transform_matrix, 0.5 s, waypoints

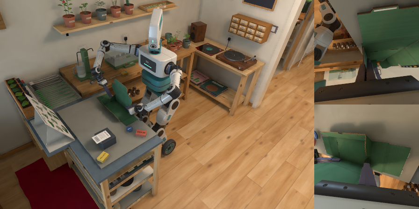R 455 -150 75, -21 41 -88, -11 -91 -40, 0. L 412 48 47, -3 -88 -47, 100 -2 -3, 3. Base. Camera 1265 1284 1307, -54 -55 -63, -74 67 5
right matrix: 0.971 -0.110 -0.213 0.455 -0.012 -0.910 0.415 -0.150 -0.239 -0.400 -0.885 0.075; gripper: 0.000
left matrix: -0.022 0.999 -0.032 0.412 0.472 -0.018 -0.881 0.048 -0.881 -0.034 -0.472 0.047; gripper: 0.003
base: 0.000 0.000 0.000

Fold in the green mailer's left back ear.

right matrix: 0.929 -0.016 -0.369 0.491 -0.009 -1.000 0.020 -0.145 -0.369 -0.015 -0.929 0.103; gripper: 0.040
left matrix: -0.030 0.999 -0.036 0.411 0.468 -0.018 -0.884 0.048 -0.883 -0.043 -0.467 0.045; gripper: 0.000
